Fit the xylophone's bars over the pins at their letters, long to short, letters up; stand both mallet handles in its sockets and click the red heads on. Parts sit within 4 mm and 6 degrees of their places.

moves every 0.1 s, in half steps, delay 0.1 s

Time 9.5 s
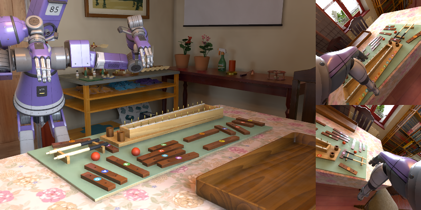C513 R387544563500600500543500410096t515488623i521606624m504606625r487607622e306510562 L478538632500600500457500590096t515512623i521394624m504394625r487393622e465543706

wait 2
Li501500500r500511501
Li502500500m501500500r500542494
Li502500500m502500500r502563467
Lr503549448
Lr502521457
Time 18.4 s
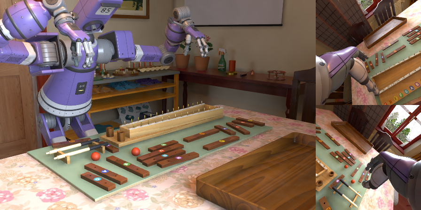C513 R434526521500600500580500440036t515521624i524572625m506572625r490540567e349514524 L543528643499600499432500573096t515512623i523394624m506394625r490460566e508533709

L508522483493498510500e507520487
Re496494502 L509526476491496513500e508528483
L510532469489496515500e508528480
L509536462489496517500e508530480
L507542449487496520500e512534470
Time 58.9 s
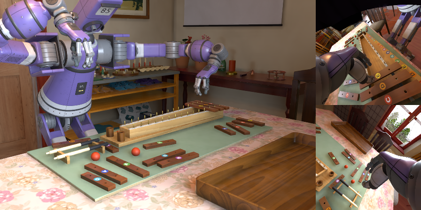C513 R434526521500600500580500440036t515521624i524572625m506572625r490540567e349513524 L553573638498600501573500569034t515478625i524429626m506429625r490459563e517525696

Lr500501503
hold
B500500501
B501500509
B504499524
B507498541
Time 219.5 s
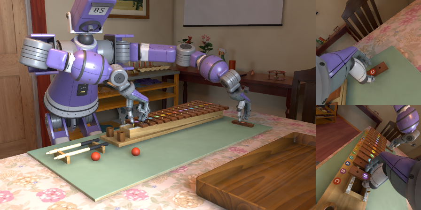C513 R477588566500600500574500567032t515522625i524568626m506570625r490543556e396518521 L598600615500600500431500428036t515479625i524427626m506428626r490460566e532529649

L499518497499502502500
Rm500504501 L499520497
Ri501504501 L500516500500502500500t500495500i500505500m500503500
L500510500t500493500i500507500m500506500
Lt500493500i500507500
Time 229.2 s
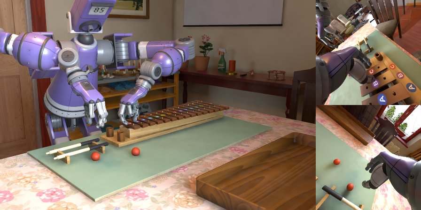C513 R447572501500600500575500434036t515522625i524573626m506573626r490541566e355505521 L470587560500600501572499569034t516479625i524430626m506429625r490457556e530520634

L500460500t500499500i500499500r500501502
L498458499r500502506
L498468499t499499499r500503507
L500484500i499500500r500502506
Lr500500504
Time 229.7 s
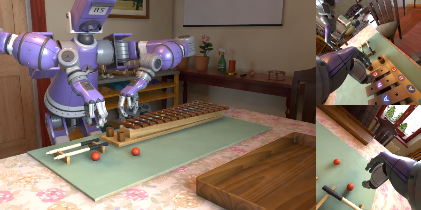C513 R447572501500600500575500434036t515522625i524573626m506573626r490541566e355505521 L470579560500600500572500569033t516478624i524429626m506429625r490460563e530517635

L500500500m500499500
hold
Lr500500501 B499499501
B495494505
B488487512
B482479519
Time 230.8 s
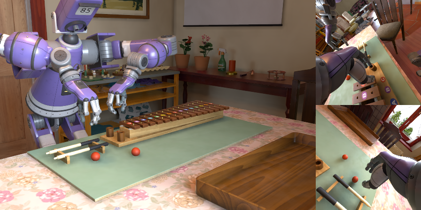C513 R438572510500600500582500443036t515522625i524573626m506573626r490541566e345505519 L454579571500600500563500577034t515478624i523429626m506429625r490459566e505517653

B479475522
B485482516
B491490510
hold
hold
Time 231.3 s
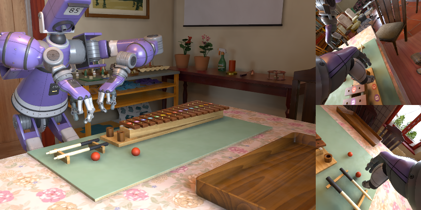C513 R434572513500600500585500448036t515522625i524573626m506573626r490541566e340505517 L446579575500600500559500581034t515478624i523429626m506429625r490459566e493517660

hold
hold
hold
R496484496t500496500i500503500m500504500 L495502490500494500500t500496500i500504500m500504500
R490466490500502500500e482498502 L489504479500484500500t500497500i500502500m500502500
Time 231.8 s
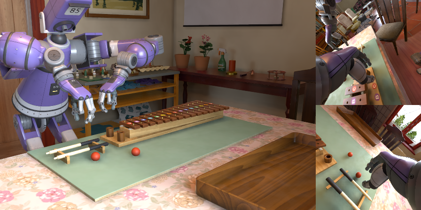C513 R434571513500600500585500448037t515521625i524574626m506573626r490541566e340505517 L447579574500600500558500582032t515477624i523430626m506429625r490459566e493517659

R482442481500506500500e470500502 L482506464500474500500t500493499i500504499m500504499r500500498
R474424475500506500500e466490507 L474508451500468500500t500499500i500501500m500502500r500501500
R472412471500506500500e465488508 L471510446500464500500t500498500i500502500m500502500
R472410471500506500500e472494507 L471512446500462500500t500501501i500500501m500500501r500500501
R472406471500508500500e477500504 L471510443499460499500t500498500i500502500m500501500
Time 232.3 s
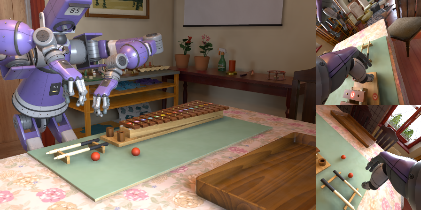C513 R427551506500600500582500443043t515518625i524576626m506577626r490541566e331503519 L440582562500600501531499595025t515473624i523433626m506433625r490460566e491516643

R471410473500508500500e484502502 L471510443497462500500t500501500i500499500m500499500
R472416474500506500500e492496503 L471510443499462501500i500499500
R477424475500504500500e496490504 L471512443500460500500i500499500m500499500
R484444482500504500500e501494501 L470510444499460499500
R488464489e504502498 L470510444499460499500
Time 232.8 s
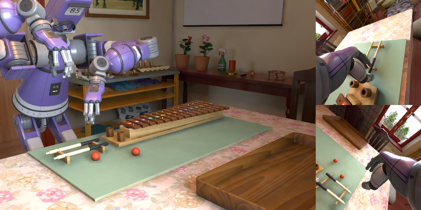C513 R421529500501600500579500439043t515518625i524576626m506577626r490541566e329503520 L432584546500600500495500600026t515474624i523433626m506432625r490460566e484520623

R494484495499502501500e501504499 L471510443500462500500
L471510443500462500500
L471510446499462499500
R500500500 L471512446499462499500
L473510444499462499500
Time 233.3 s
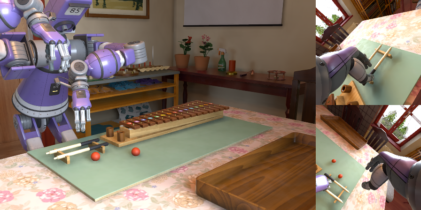C513 R420527499500600500579500438043t515518625i524576626m506577626r490541566e329503520 L425587531500600500460500592026t515474624i523433626m506432625r490460566e470524603

L471512446500462500500
L473516450500464500500
L479522458499468499500e442536462
L488524475497478500500e463542479
L494524492497486500500e480538492
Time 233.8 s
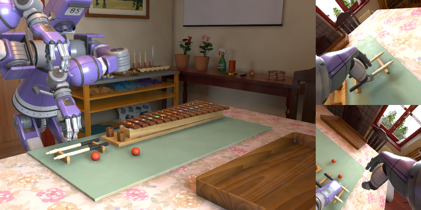C513 R420527499500600500579500438043t515518625i524576626m506577626r490541566e329503519 L418592519500600501434500575026t515474624i523433626m506432625r490460566e455532592

L499514499e492528500
R500500500 L500506500500498500500e497522503
Le500516503
hold
hold
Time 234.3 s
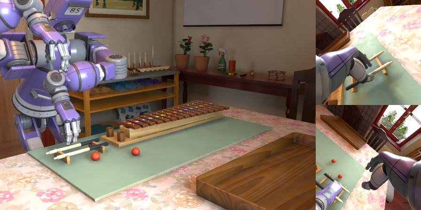C513 R420527499500600500579500438043t515518625i524576626m506577626r490541566e329503520 L418594519500600500431500573026t515474624i523433626m506432625r490460566e454538592

L499514501e497526503
L496528502e493542504
L497530500e492540506
L500524500t500498500i500504500m500503500e493530504
L500516500t500496500i500506500m500505500
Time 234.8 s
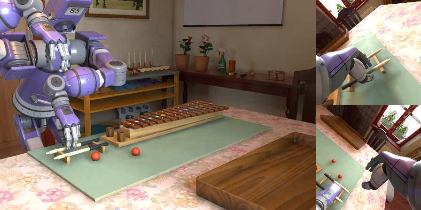C513 R420527499500600500579500438043t515518625i524576626m506577626r490541566e329503520 L418600519500600500431500573025t515473624i523434626m506433625r490460566e452546593

L500506500i500506500m500505500
Lt500496501i500506500m500505500
Li500506500m500505500
Lt500496500i500506500m500505500
Lt500494500i500507500m500505500
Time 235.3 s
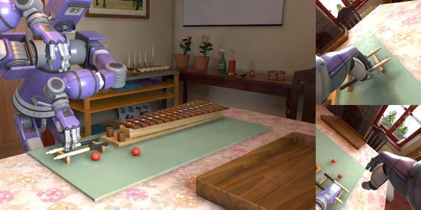C513 R420527499500600500579500438043t515518625i524576626m506577626r490541566e329503520 L418601519500600500431500573011t515468625i524442626m506441625r490460566e452546593

Lt500494500i500501499m500505500
Lt500497499i499504498m500501499
Lt500492497i499507497m500503498r500500499
Lt501487495i498510497m499506497r500500497
Lt501485495i498510497m499507497
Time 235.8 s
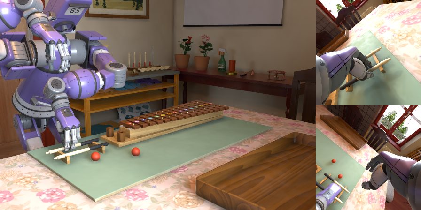C513 R420527499500600500579500438043t515518625i524576626m506577626r490541566e329503520 L418601519500600500431500573007t515466625i524444626m506443625r490460565e452546593

L499500501r500500497
Lm500506497r500500497
hold
L499486501r500500497
L500468503497498503500
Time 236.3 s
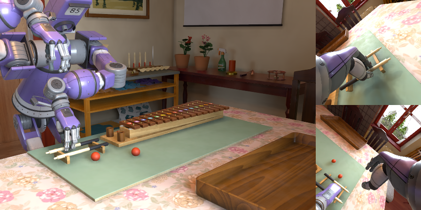C513 R420527499500600500579500438043t515518625i524576626m506577626r490541566e329503520 L418600519500600500431500573007t515465624i524444626m506443625r490460560e452546593

L503454503489496512500r500499497
L510448504482496519500
L514442508475496523500
L519442512473494526500r500499499
L526446516474494525500e557502548
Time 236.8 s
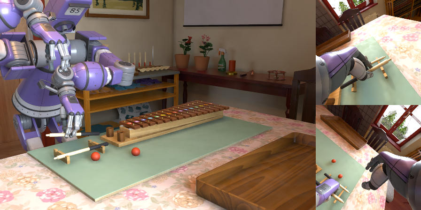C513 R420527499500600500579500438043t515518625i524576626m506577626r490541566e329503520 L420585520483597482428500570007t515466625i524445626m506443625r490458557e463546601

L530450520474494525500e556504555
L535454522473494526500t502485495r500499499e553516563
L540460524473494526500e550520569
L545466528474494525500
L549470530472494524500
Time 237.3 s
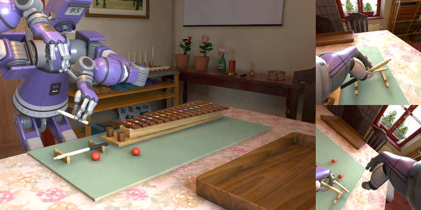C513 R420527499500600500579500438043t515518625i524576626m506577626r490541566e329503520 L429573526463582457424500565006t515466624i524445626m506443625r490457556e478549618

L549476530472494524500
L551478531471494525500
L552478532471494525500e524524591
L551478531471494522500e518520589
L549478530471494522500e510522583
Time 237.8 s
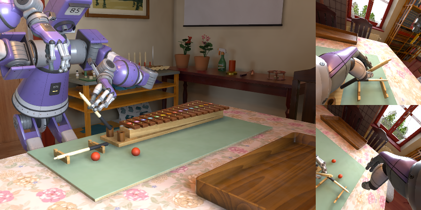C513 R420527499500600500579500438043t515518625i524576626m506577626r490541566e329503520 L442565533451558436421500561006t515466624i524445626m506443625r490457556e485556642

L549478530470494524500e504526583
L549480530468494522500e497524579
L551480531468494522500
L549480530470494521500
L550480528470494521500
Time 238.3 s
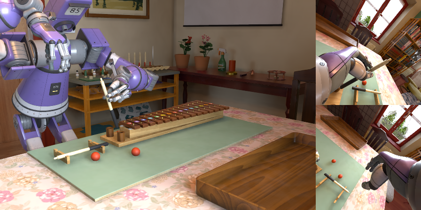C513 R420527499500600500579500438043t515518625i524576626m506577626r490541566e329503520 L456558541445526420418500557006t515466624i524445626m506443625r490457556e484563663

L546486524471494519500
L540494521472494518500
L526508513479496513500
L512522508486496509500
L503520503
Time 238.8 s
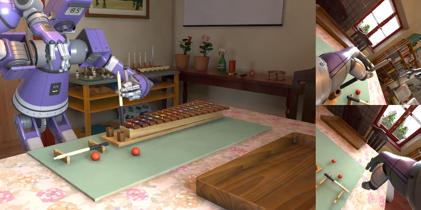C513 R420527499500600500579500438043t515518625i524576626m506577626r490541566e329503520 L464557546447501415415500553006t515466624i524445626m506443625r490457556e475573672

Lt503485495i497510496
L499502499
hold
hold
hold
hold
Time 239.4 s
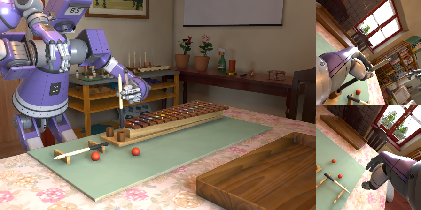C513 R420527499500600500579500438043t515518625i524576626m506577626r490541566e329503520 L464558546447500415415500553006t515466625i523445626m506444625r490457556e474575672

L500502500
L499506499500500503500
L499510499
L499512499500500503500
L499512499
L499512499501500501500
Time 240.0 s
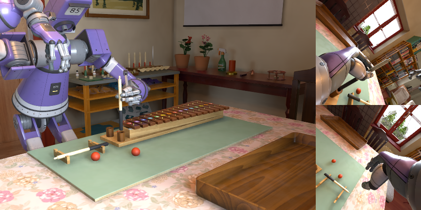C513 R420527499500600500579500438043t515518625i524576626m506577626r490541566e329503520 L464561545447499415415499553006t515466625i523445626m506444625r490457556e473577672

L499512499
L500512500
L500510500
L500510500
L500512500
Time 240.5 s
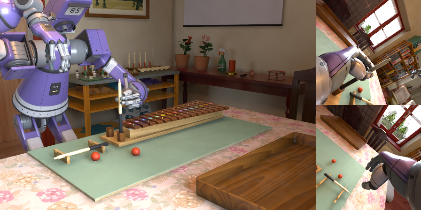C513 R420527499500600500579500438043t515518625i524576626m506577626r490541566e329503520 L464564545447500415415498553006t515466625i523445626m506444625r490457556e471578672

L500512500
L500512500
L500512500
L500510500
L500510500i499509497
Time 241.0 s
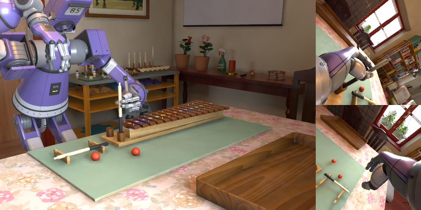C513 R420527499500600500579500438043t515518625i524576626m506577626r490541566e329503520 L464567545447500415415498553006t515466625i523445626m506444625r490457556e470580672

L500512500
L500512500
L500512500
L500512500
L500512500
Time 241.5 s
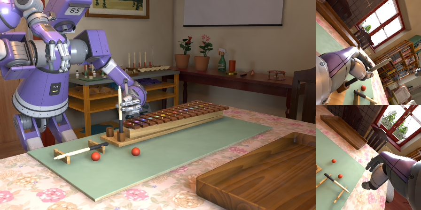C513 R420527499500600500579500438043t515518625i524576626m506577626r490541566e329503520 L464570545447500415415498553006t516466625i524445626m506443625r490457556e468581672

L500510500
hold
L500504500
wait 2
Lt501489497i498507498m500504499
Lt500497499i499502499m500501499
Lt500501500i500499500m500499500
Lt500501500i500499500m500499500
Lt500502500i500498500m500498500
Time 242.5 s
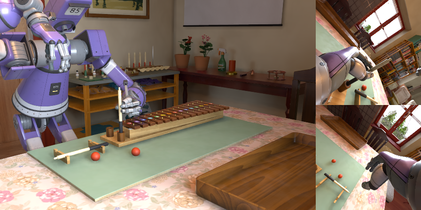C513 R420527499500600500579500438043t515518625i524576626m506577626r490541566e329503520 L464571545447500415415498553009t516467625i525443626m507442625r490457556e468582672

Lt500502500i500498500m500498500
Lt500506500i500493500m500494500r500501502
Lt499507500i499489499m500492500r500501505
Lt499504500i499492499m500493500r500501505
Lr500501506
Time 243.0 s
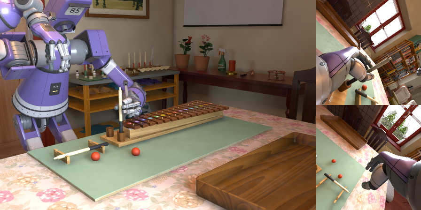C513 R420527499500600500579500438043t515518625i524576626m506577626r490541566e329503520 L464572545447500415415498553024t516474625i524434626m507435625r490458559e468582672

Lr500501505
Lr500501504
hold
hold
hold
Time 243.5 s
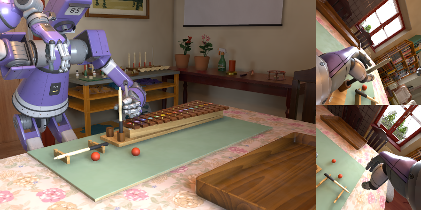C513 R420527499500600500579500438043t515518625i524576626m506577626r490541566e329503520 L464572545447500415415498553027t515474625i524432625m507432625r490460566e468582672

hold
hold
hold
hold
hold
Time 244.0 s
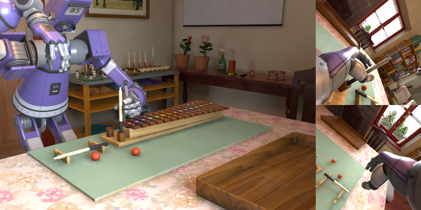C513 R420527499500600500579500438043t515518625i524576626m506577626r490541566e329503520 L464572545447500415415498553027t515474625i524432625m507432625r490460566e468582672

hold
hold
hold
hold
hold
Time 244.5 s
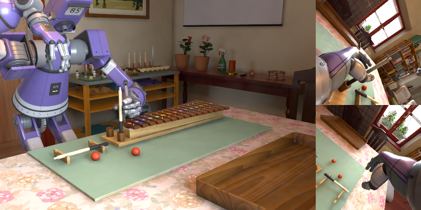C513 R420527499500600500579500438043t515518625i524576626m506577626r490541566e329503520 L464572545447500415415498553027t515474625i524432625m507432625r490460566e468582672

R499500499 L503500503
R491500492500502500500 L512500517
R481500482500504500500 L519500532i500501500
R466500469500508500500 L523500540
R455500458500512500500 L520498540
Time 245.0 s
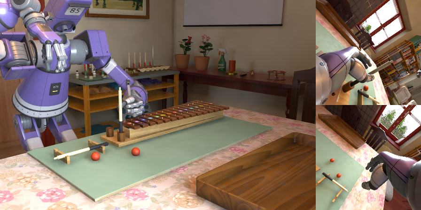C513 R416527495500600500577500436043t515518625i524576626m506577626r490541566e326504520 L467572551447500415415498553027t515474625i524433625m507432625r490460566e468579678

R453500456500512500500 L494494538505504494500
R458500460500510500500 L462492535512506490500e522458537
R468500470500508500500 L429490532519508485500
R478500479 L407492523522512482500
R488500489500502500500 L398504500525516482500
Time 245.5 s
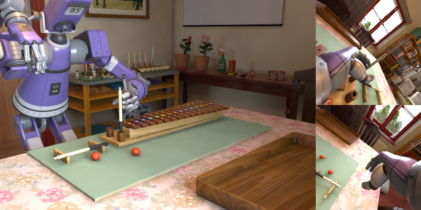C513 R406527486500600500571500430043t515518625i524576626m506577626r490541566e321507521 L455570560443516419418500557026t515474625i524433625m507432625r490460566e474569686

L400516475526518484500
R501500499 L414522452528520482500
L426526439528520479500e527498386
L443526435525518477500e520490385
L453524434523518472500
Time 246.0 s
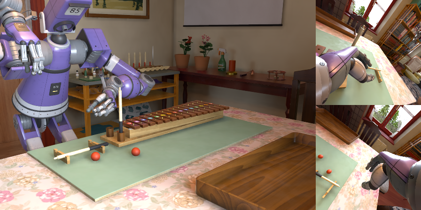C513 R406527485500600500571500429043t515518625i524576626m506577626r490541566e321507521 L432578548437545437429498570026t515474625i524433625m507432625r490460566e480569661

L464522436522514471500
L470520439522512471500
L475520439520510470500
L481520441522510468500e490464403
L485520442522508468500e486458404
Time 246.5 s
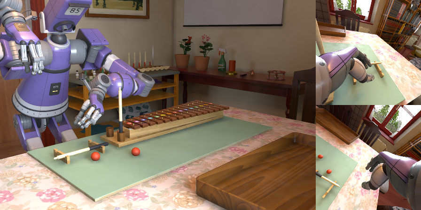C513 R406527485500600500571500429043t515518625i524576626m506577626r490541566e321507521 L425585532447573456437502578026t515474625i524433625m507432625r490460566e479562633

L488516445522504468500
R500500500 L491516448522502468500
L496516449523502470500
L500516450523498470500
L503514453523496470500
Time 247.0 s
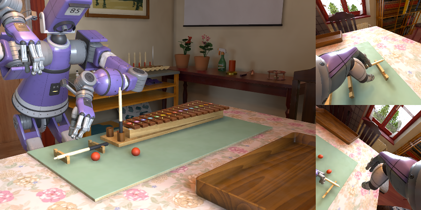C513 R406527485500600500571500429043t515518625i524576626m506577626r490541566e321507521 L424590519471592475440503580026t515474625i524433625m507432625r490460566e470553610

L507514457525494471500e448460432
L510514460526492472500e444460437
L512512467523490475500
L512508473521488478500
L512504481515490484500
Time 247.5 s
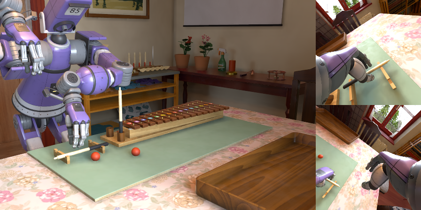C513 R406527485500600500571500429043t515518625i524576626m506577626r490541566e321507521 L427594510495600496434500575026t515474625i524433625m507432625r490460566e455544594

L508504488510492490500
hold
hold
hold
hold
hold
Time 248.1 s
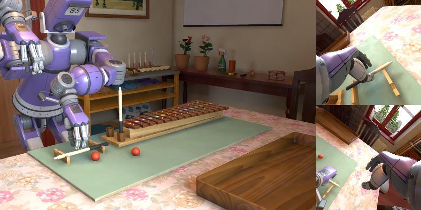C513 R406527485500600500571500429043t515518625i524576626m506577626r490541566e321507521 L429594508499600500431500573026t515474625i524433625m507432625r490460566e451543592

L497512500501500499500
L496526499
L496528499
L497524500t500496500i500503500m500503500
L500514500t500493500i500505500m500505500
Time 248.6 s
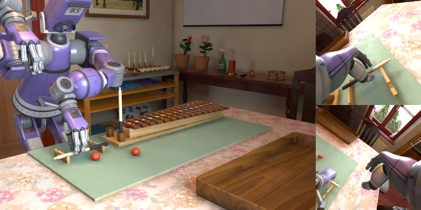C513 R406527485500600500571500429043t515518625i524576626m506577626r490541566e321507521 L428600508500600501431500573025t515473625i524434625m507433625r490460566e450546592

L500506500i500505500m500505500
L500502500t500494500i500505500m500505500
Lt500494500i500505500m500505500
Lt500494500i500505500m500505500
Lt500498500m500505500
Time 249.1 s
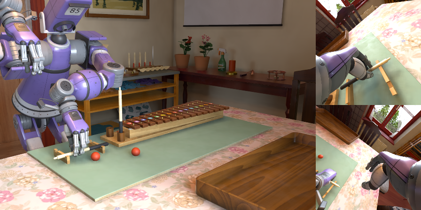C513 R406527485500600500571500429043t515518625i524576626m506577626r490541566e321507521 L428600508500600500431500573009t515465625i524441626m507441626r490460566e449546592

Lt500495498m500502499
Lt501489496i499505498m499503498r500500498
Lt501483494i499507497m499505497r500500497
Lm499506497r500500497
Li498508497m500507497r500500497
